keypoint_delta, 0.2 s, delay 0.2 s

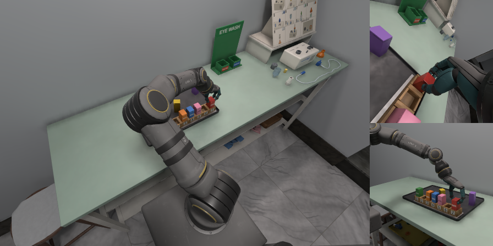R 127 588 586, 0 100 0, 85 0 53, 22, tips 13 22 104, 18 55 105, 3 56 105. Base. Camera 666, 0 80 60, 100 0 0

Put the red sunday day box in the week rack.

R500501500503501502495501497t500499500i500501500m500501500 B500500500
